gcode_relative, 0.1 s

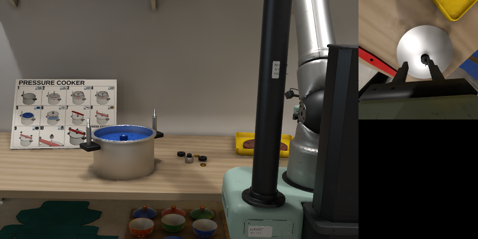R 488 -107 123, 0 0 -100, 65 -76 0, 50. Base. Camera -830 323 498, 97 1 -23, 1 -100 2

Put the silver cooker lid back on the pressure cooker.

G91 G1 X0.3 Y-9.0 Z-3.5
